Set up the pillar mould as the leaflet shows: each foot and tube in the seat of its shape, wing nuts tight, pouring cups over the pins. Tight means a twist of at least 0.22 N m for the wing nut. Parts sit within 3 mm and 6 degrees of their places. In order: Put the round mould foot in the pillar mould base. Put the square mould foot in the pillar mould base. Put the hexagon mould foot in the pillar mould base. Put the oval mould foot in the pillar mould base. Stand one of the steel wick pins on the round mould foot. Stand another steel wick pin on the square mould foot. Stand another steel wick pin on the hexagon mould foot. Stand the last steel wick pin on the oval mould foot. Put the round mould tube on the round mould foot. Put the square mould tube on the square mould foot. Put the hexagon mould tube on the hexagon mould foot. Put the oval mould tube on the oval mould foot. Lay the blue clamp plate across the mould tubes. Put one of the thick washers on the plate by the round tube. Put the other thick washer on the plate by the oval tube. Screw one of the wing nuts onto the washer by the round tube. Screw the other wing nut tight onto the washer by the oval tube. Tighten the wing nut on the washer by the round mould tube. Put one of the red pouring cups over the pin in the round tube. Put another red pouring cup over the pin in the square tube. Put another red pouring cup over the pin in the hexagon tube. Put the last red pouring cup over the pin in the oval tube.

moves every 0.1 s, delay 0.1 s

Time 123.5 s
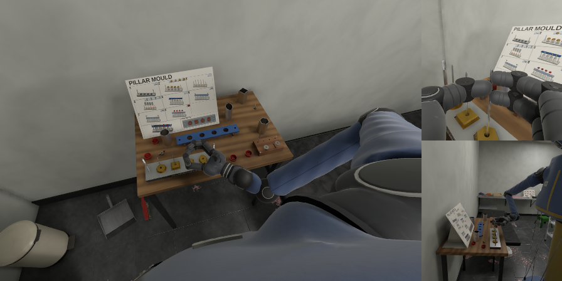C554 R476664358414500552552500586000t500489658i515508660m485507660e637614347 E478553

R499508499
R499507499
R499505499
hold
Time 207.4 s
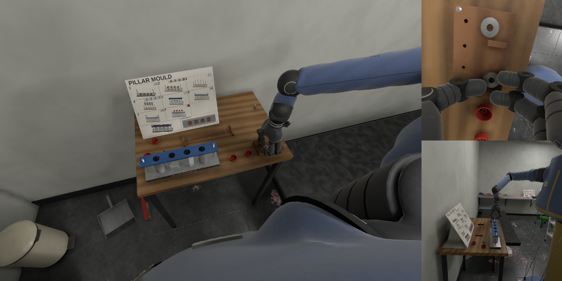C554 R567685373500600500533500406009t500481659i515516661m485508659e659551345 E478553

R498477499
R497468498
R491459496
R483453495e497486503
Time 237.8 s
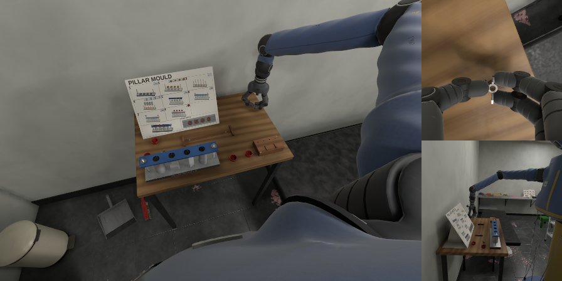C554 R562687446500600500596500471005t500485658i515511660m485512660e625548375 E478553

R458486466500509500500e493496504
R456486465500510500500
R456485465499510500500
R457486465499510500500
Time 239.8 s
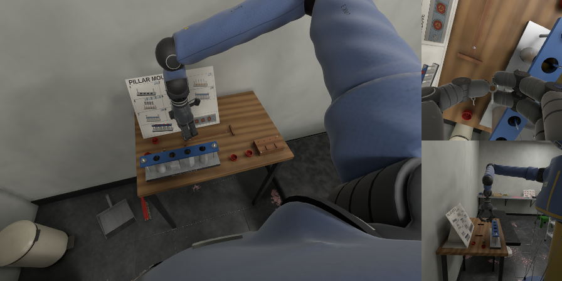C554 R468658374500600501551500414005t500485658i515511660m485512660e565531394 E478553

R457486464499509500500e454490502
R457486465500510501500e453494499
R458486465500510501500e449479494
R457485465499509500500e448478492
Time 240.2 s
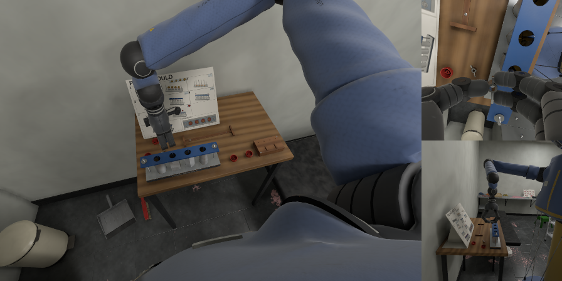C554 R453654361500600501539501408005t500485658i515511660m485512660e548528395 E478553

R457486465499509500500e451489492
R460490466499509500500e457500493
R469502474500507501500e466508495
R479513482500505501500
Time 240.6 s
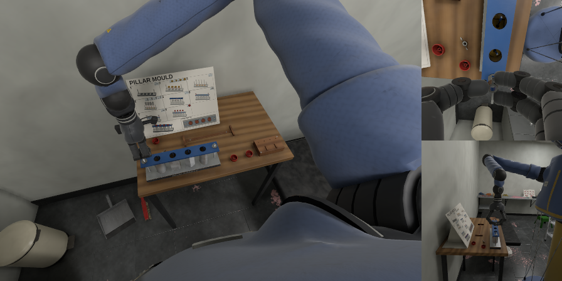C554 R434650347500600500526500403005t500485658i515511660m485512660e522522391 E478553

R489515491
R496511497
R500506498500500500500
R500502498
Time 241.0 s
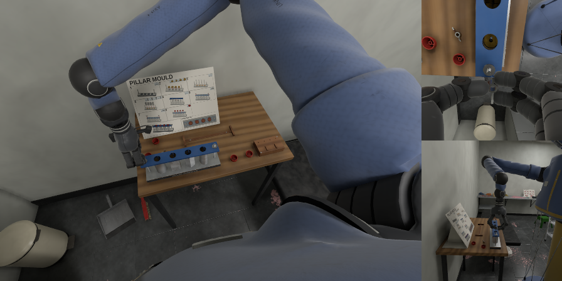C554 R431656344500600500523500403005t500485658i515511660m485512660e518527390 E478553

hold
hold
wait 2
R501500502
R502502504t500504499m500496498
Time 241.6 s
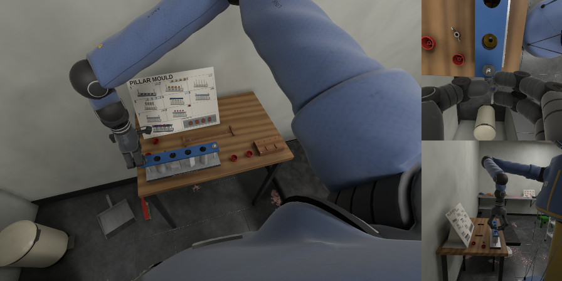C554 R431656344500600500523500403005t500485658i515511660m485512660e518527390 E478553

R503503504
R502503503
R501502502
R500503500
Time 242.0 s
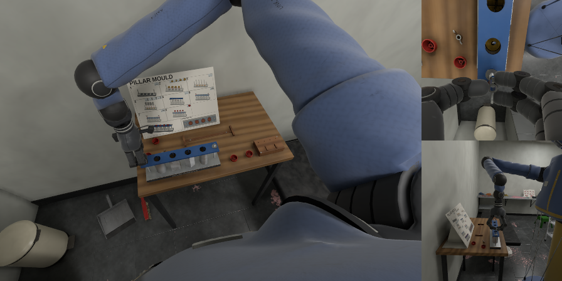C554 R432658347500600500523500403005t500485659i515511660m485512660e520528391 E478553

R499505498
R499507498
R499507499
R500506499
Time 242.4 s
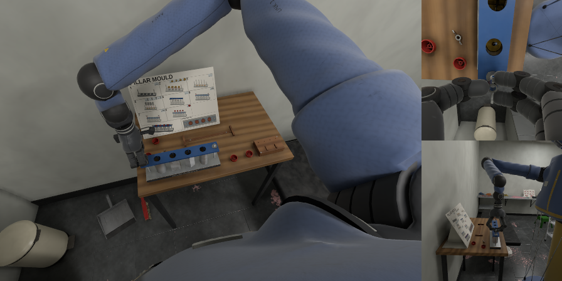C554 R432660347500600500523500403005t500485659i515511660m485512660e519531391 E478553

R500504498
R500503498
R499503499
R499503499
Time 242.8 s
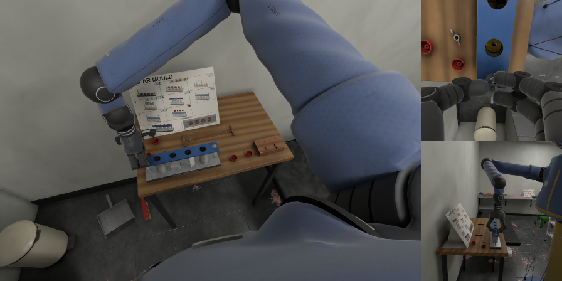C554 R432663347500600500523500403005t500485659i515511660m485512660e519532391 E478553

R499504499
R500504499
R500504499
R499503499
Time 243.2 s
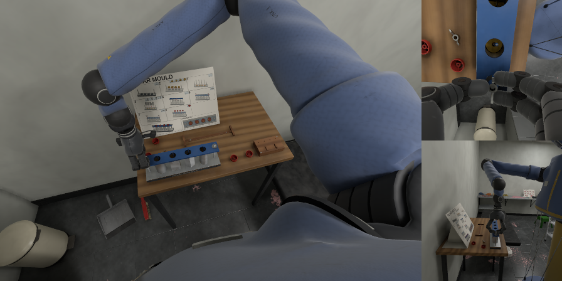C554 R432665347500600500523500403005t500485659i515511660m485512660e519534391 E478553

R499502498
hold
hold
R500499499t500502499i500498499m500498499
R500496498t500500501i500499500m500499500
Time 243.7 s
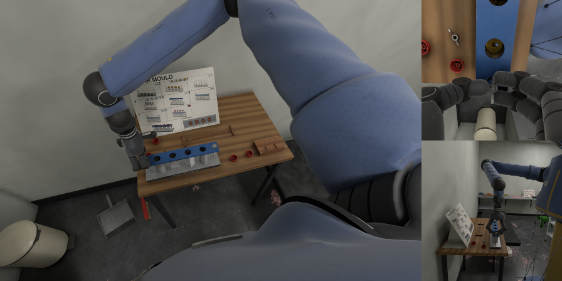C554 R432666347500600500523500403005t500485659i515511660m485512660e518534392 E478553

R500493497t500498500i500501500m500501500
R501490494t500497500i500503500m500503500e501491499
R502489490t500496499i500505500m500505500e500493499
R502490487t500493499i500510500m500509500e499495499
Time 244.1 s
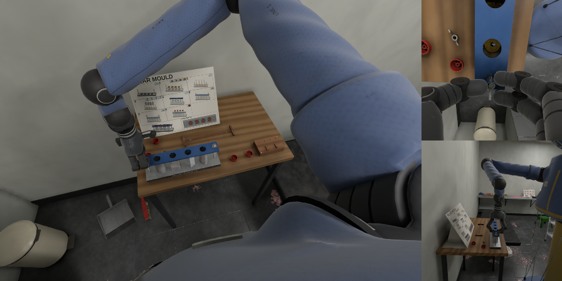C554 R433662345500600500523500403012t500481660i515514660m485515660e518531391 E478553

R503493485t500485500i500516500m500516500
R504496486t500482504i500522507m500522507
R508498489500499500500t500481513i500522517m500522517
R512500492500498500500t500482517i500516515m500516515
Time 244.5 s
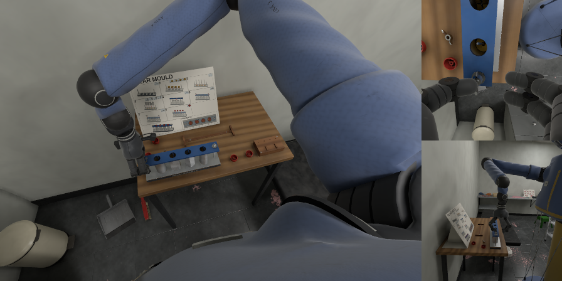C554 R435660340500600500524500403051t500463664i515536668m485537668e518530391 E478553

R514500491
R515503487499498499500t500490508i500506504m500505504
R512506484t500492504m500504502
R504506482498499499500t500499499
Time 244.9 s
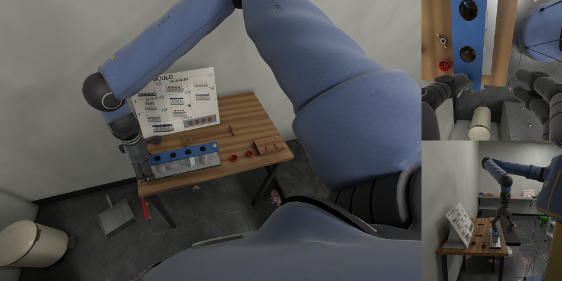C554 R440660337499600501527501404075t500449677i515546677m485546677e520529392 E478553

R494500482499498499500t500505497
R487499483500497499500t500507498
R482498489t500506499
R481498496500497500500t500503500e489499497
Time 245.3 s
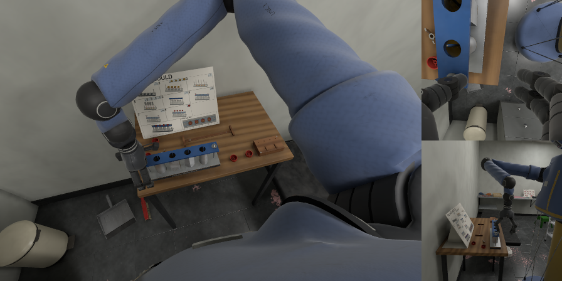C554 R436661330500600500529500404073t500453675i515548678m485548678e512531390 E478553

R483498506499497500500t500501501e495499498
R487499513500497500500t500498501e502499501
R494499516500497500500t500496502e507499502
R500499517
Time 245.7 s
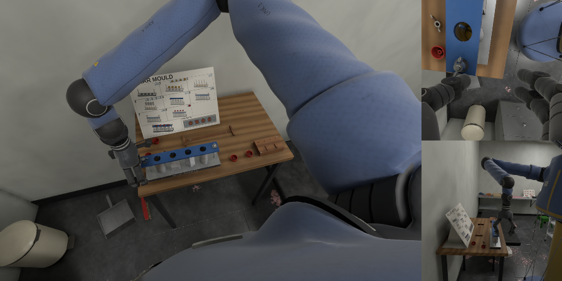C554 R431661335500600500533500406070t500456675i515548678m485548678e512530389 E478553

R507499515500498500500t500494501
R513499512500498500500t500495501
R518499506500498500500t500495500
R520499500501498500500
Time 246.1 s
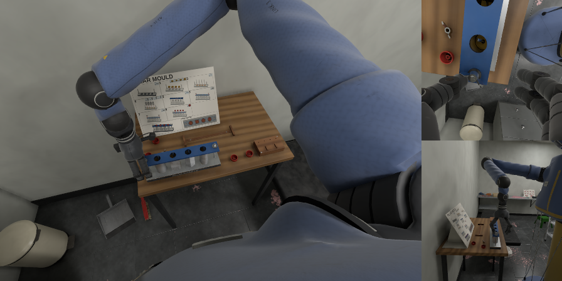C554 R435660340500600499536499407076t500450677i515548678m485548678e517530391 E478553

R518499492501498500500t500499500
R513499486500498500500t500501500
R506500482500498500500t500503500
R499500481500498499500t500504500e490500498
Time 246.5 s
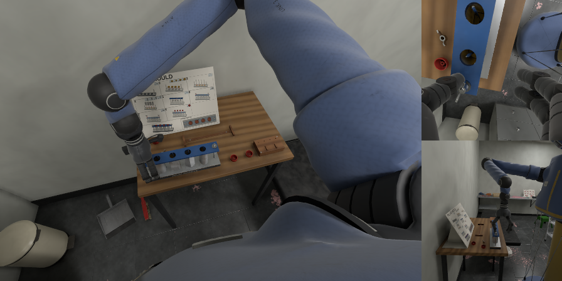C554 R441661335499600500539500408080t500446677i515548678m485548678e521530392 E478553

R492499482500498499500t500505500e484499496
R485499485500498500500t500506500e482501495
R480499492500497500500
R481499499500497500500
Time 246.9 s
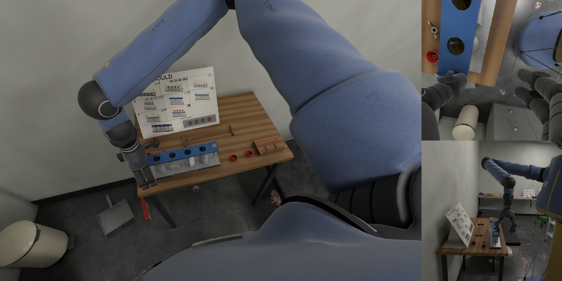C554 R437661330500600500541500409073t500453677i515548678m485548678e513529390 E478553

R484499507500497500500
R488499513500497500500t500498500
R496499517500497500500t500496500
R502499518500498500500
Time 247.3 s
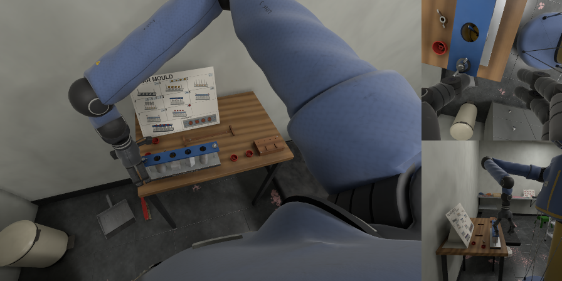C554 R433661336500600500545500411071t500455676i515548678m485548678e513529390 E478553

R509499515500498500500t500495500
R515499512500498500500t500495500
R519499505500498500500
R519499497500498500500t500498500e517496504
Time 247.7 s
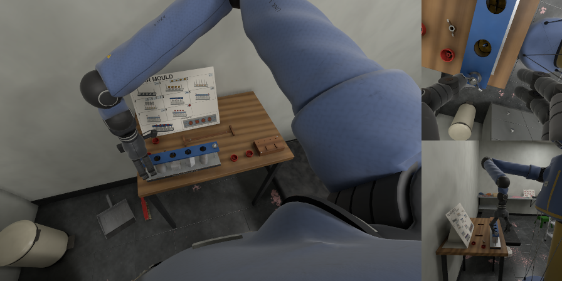C554 R438661340500600499548499412078t500448676i515548678m485548678e521529391 E478553

R516499490501498500500e509498502
R511499484501498500500t500502500e503501501
R504500481500498500500t500504500e497502500
R497499481t500505500
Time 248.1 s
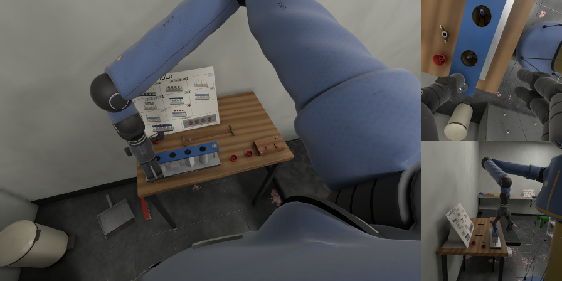C554 R443661335499600500551500414080t500446676i515548678m485548678e521528391 E478553

R490499483500498499500t500506500
R484499487500497499500t500505500
R481499495499497500500
R481499502499497500500
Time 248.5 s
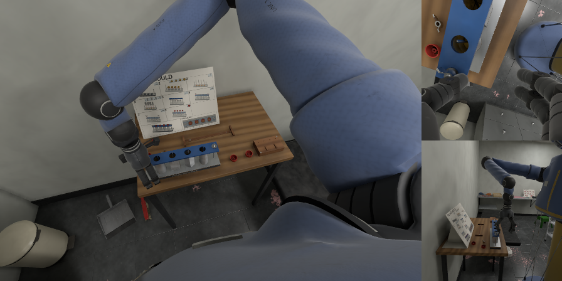C554 R438661331500600500553500415072t500453676i515548678m485548678e515529390 E478553

R485499509500497500500
R490499515t500497501
R497499517500498500500
R504499518500497500500t500495501
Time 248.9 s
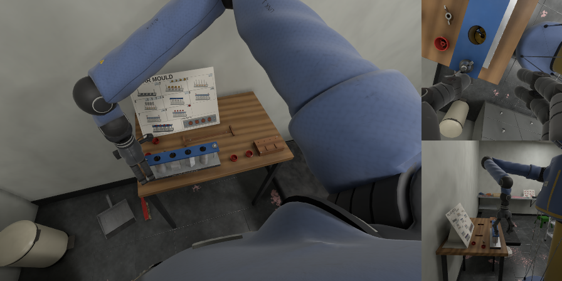C554 R434661337500600499556499417072t500454677i515548678m485548678e515529390 E478553

R511499514t500495500
R516499509501498500500
R518499502501498500500t500497500e518496504
R518499495500498500500
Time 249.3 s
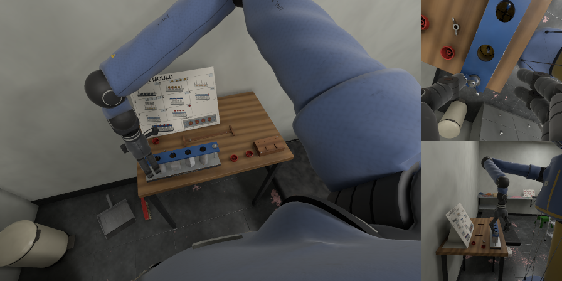C554 R440661341500600500559500419078t500448677i515548678m485548678e522527391 E478553

R515499488500498500500t500501500
R510499483500498500500t500503499
R502500481500498500500t500505499
R495500481500498499500t500506499
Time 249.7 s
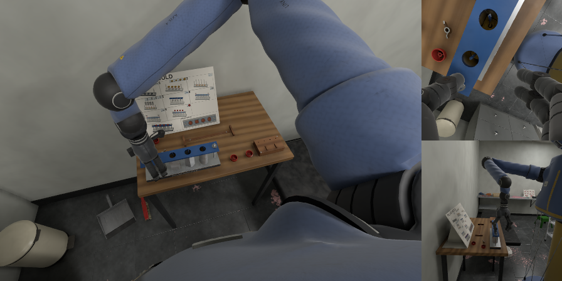C554 R444660336500600500562500421079t500447677i515548678m485548678e523527391 E478553

R488499484500498499500t500506500
R483499489500497500500
R481499497500497500500
R482499504500497500500
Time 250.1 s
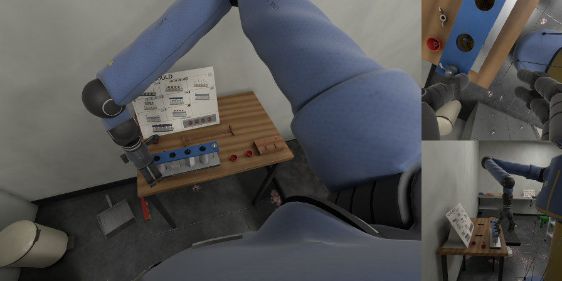C554 R439661332500600500564500423072t500454676i515548678m485548678e516528390 E478553

R486499511t500498500e499498500
R491499516500498500500t500496500
R499499517500497500500t500495500
R506500517t500494500
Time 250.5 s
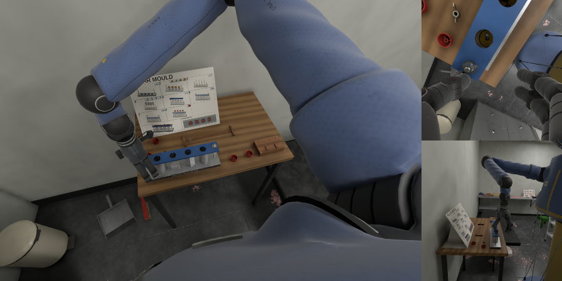C554 R436661338500600500567499426072t500454676i515548678m485548678e516527390 E478553

R513499513500498501500
R517499508500498500500t500496501
R515499502
R511499498501499500500
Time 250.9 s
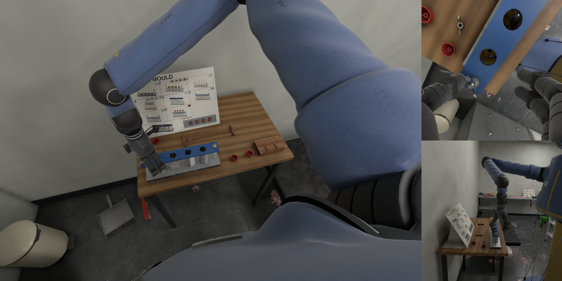C554 R441661342500600499569500428079t500446677i515548678m485548678e523527392 E478553

Rt500503500
R500499499t500504500
R493499501t500505500
R488499501t500505499
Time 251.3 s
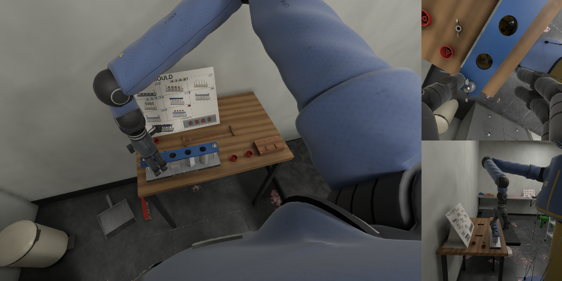C554 R441661343500600500569500428077t500448677i515548678m485548678e524527392 E478553

R487499499
R489499498t500501500
R494499498
R498499498500500500500t500499500
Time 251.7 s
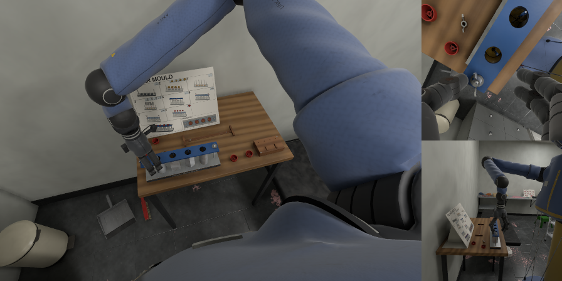C554 R437661343500600500569500428075t500451677i515548678m485548678e520527391 E478553

hold
hold
R499494499t500504496i500496496m500496496e501494499
R499488499500499500500t500510490i500488484m500488484
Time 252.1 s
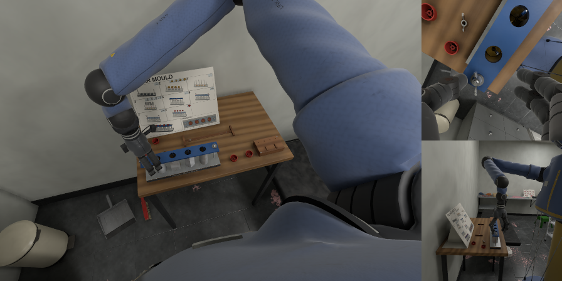C554 R437660343500600500569500428073t500451676i515547678m485547677e520526391 E478553

R500480503500493500500t500512484i500488483m500488483
R501476508500485500500t500509493i500499500m500499500
R502483515500476500500t500503499i500500503m500501503
R502496520500468499500t500498500i500498496m500499496
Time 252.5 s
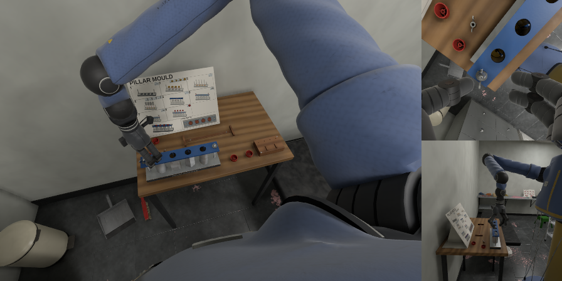C554 R438653346499600500580500440053t500463664i515539668m485538668e523521390 E478553

R503507523501463499500t500498497i500496493m500496493e506495500
R503514524501461500500t500500494i500498493m500498493e507498501
R502517523500461500500t500502498i500501501m500500501e507501502
R503519524500462500500t500500499i500500499m500500499e505505502
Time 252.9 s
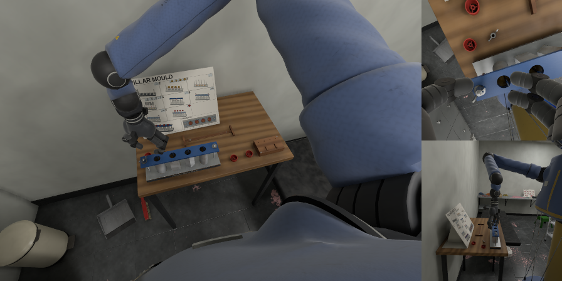C554 R439657356500600500600500491050t500463661i515535662m485535661e526518390 E478553

R503522524501461500500t500500502m500499499e502506502
R503526523501462500500t500501502i500497498m500497498e500508502
R503533521501464500500t500501499i500501500m500501500e496514502
R503539519501468500500t500501497i500501499m500501500e495519503
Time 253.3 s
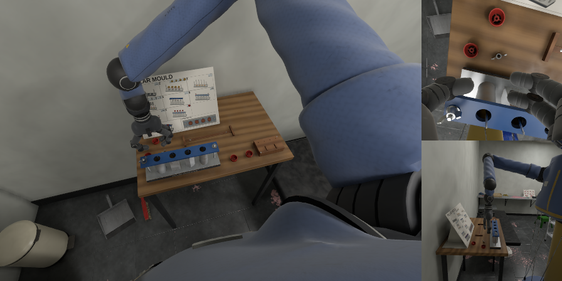C554 R441670368501600499585500553048t500464662i515534661m485534661e525521391 E478553

R501538513501478500500e493522503
R500532507501488501500
R500522501e499522503
R500513499500499500500e504521504
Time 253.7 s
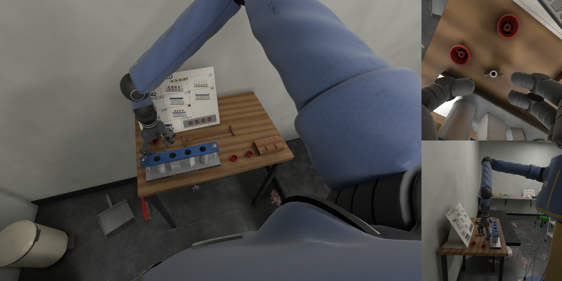C554 R442685372500600500571500570049t500464659i515535661m485535661e523530392 E478553

hold
R500501499
hold
hold
